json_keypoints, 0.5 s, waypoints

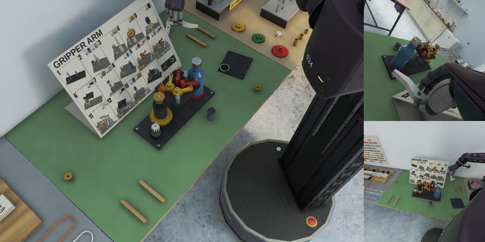R 362 -452 176, 5 9 -99, 41 91 10, 13, tips 12 25 104, 20 51 105, 5 51 105, -8 34 48, -18 34 44. Base. Camera 581 464 1022, -13 -51 -85, -97 24 0
{"arm": {"points": [356.1, -462.6, 295.7, 354.8, -466.6, 174.6, 368.4, -436.4, 178.0], "thumb": [12.3, 25.4, 104.4], "index": [19.6, 51.2, 105.2], "middle": [4.9, 51.3, 104.8], "ring": [-8.5, 34.0, 48.0], "little": [-17.9, 33.6, 43.8]}, "base": [0.0, 0.0, 0.000]}

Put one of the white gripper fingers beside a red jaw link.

{"arm": {"points": [382.0, -393.7, 297.4, 381.5, -390.8, 177.0, 381.8, -370.5, 179.2], "thumb": [13.7, 40.9, 99.6], "index": [19.2, 44.0, 102.7], "middle": [5.0, 45.3, 102.2], "ring": [-8.6, 34.6, 47.4], "little": [-17.8, 34.6, 42.9]}, "base": [0.0, -0.1, 0.000]}
